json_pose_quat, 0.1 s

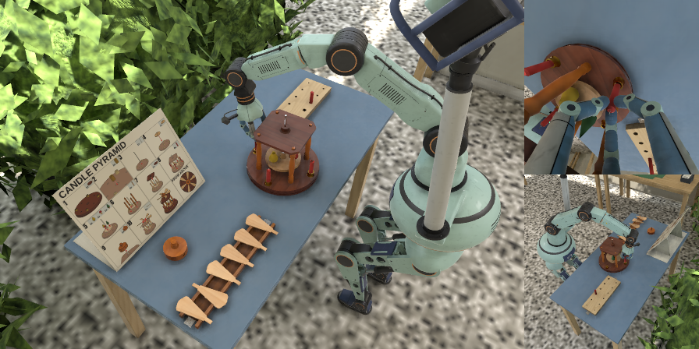R 523 145 108, -24 -2 -97, 53 -84 -12, 9, tips 0 -12 146, 11 6 146, -11 6 146. Base. Camera -79 1065 1186, 34 -55 -76, -84 -54 1
{"arm": {"position": [0.523, 0.145, 0.108], "rotation": [0.026, -0.952, -0.282, 0.117], "gripper": 0.009, "thumb": [0.000, -0.012, 0.146], "index": [0.011, 0.006, 0.146], "middle": [-0.011, 0.006, 0.146]}, "base": [0.000, 0.000, 0.000]}

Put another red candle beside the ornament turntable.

{"arm": {"position": [0.523, 0.144, 0.102], "rotation": [0.023, -0.953, -0.282, 0.112], "gripper": 0.000, "thumb": [0.000, 0.000, 0.140], "index": [-0.004, -0.003, 0.137], "middle": [0.003, -0.004, 0.137]}}
